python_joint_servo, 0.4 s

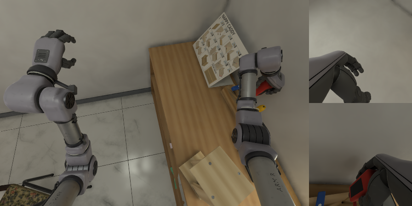R joints 46 18 55 -27 -100 90, 581 -547 1038, 7 -4 -100, -29 -96 2, 34, tips -3 20 122, 22 65 125, 5 74 127, -13 76 122, -32 64 110. L joints 23 9 130 6 -69 0, 582 293 1266, 74 3 -68, -68 8 -73, 50, tips 15 -14 124, 23 -79 126, 5 -79 125, -14 -80 122, -35 -80 109. Torso joints 535. Base. Head 0 66. Camera 219 0 1625, 41 0 -91, 0 -100 0
right.servo_j([0.810, 0.309, 0.959, -0.466, -1.747, 1.575])
right.gripper.move(0.034)
right.move_thumb(-0.003, 0.020, 0.122)
right.move_index(0.022, 0.065, 0.125)
right.move_middle(0.005, 0.074, 0.127)
right.move_ring(-0.013, 0.076, 0.122)
right.move_little(-0.032, 0.064, 0.110)
left.servo_j([0.401, 0.149, 2.276, 0.101, -1.198, 0.006])
left.gripper.move(0.050)
left.move_thumb(0.015, -0.014, 0.124)
left.move_index(0.023, -0.079, 0.126)
left.move_middle(0.005, -0.079, 0.125)
left.move_ring(-0.014, -0.080, 0.122)
left.move_little(-0.035, -0.080, 0.109)
torso.move(0.535)
base.move(0.000, 0.000, 0.000)
head.move(0.000, 1.150)

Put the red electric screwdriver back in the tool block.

right.servo_j([0.809, 0.307, 0.948, -0.466, -1.736, 1.582])
right.gripper.move(0.020)
right.move_thumb(0.004, 0.044, 0.117)
right.move_index(0.021, 0.054, 0.122)
right.move_middle(0.006, 0.061, 0.123)
right.move_ring(-0.012, 0.072, 0.121)
left.servo_j([0.401, 0.154, 2.280, 0.103, -1.202, 0.002])
left.gripper.move(0.049)
left.move_thumb(0.015, -0.015, 0.124)
left.move_index(0.023, -0.078, 0.126)
left.move_middle(0.005, -0.080, 0.125)
